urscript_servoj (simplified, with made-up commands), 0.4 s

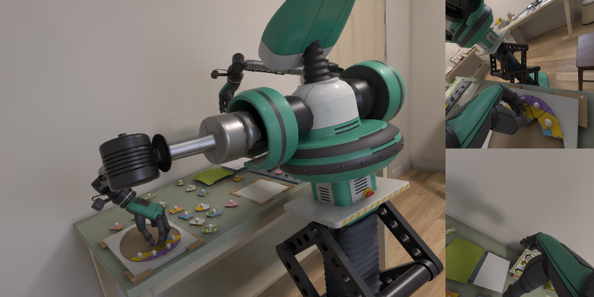R joints 106 25 -78 83 -115 86 -124, 604 -48 1122, 0 0 -100, 100 0 0, 96, tips 15 -12 123, 21 106 124, 4 106 125, -13 107 122, -28 104 102. L joints 60 100 -74 101 122 -93 -128, 258 460 883, -3 1 -100, 57 82 -1, 5, tips 15 -37 125, 24 -58 125, 6 -57 125, -10 -41 61, -22 -40 56. Torso joints 254. Base. Camera -553 618 1354, 85 -44 -28, -50 -85 -17
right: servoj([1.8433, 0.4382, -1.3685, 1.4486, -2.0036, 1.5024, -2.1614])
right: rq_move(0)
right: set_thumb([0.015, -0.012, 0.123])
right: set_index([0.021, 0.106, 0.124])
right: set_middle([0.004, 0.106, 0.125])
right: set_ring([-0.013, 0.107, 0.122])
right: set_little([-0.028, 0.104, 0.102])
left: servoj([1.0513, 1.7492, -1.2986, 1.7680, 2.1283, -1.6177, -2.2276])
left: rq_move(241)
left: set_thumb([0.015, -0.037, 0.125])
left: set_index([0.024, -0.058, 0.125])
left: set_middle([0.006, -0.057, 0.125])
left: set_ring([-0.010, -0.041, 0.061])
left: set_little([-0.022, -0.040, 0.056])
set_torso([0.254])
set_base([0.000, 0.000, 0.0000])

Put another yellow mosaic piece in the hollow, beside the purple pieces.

left: servoj([1.0481, 1.7628, -1.3025, 1.7891, 2.1228, -1.6030, -2.2235])
left: rq_move(255)
left: set_thumb([0.015, -0.041, 0.124])
left: set_index([0.023, -0.056, 0.125])
left: set_middle([0.007, -0.054, 0.125])
left: set_little([-0.021, -0.040, 0.056])
set_base([0.000, 0.000, 0.0003])
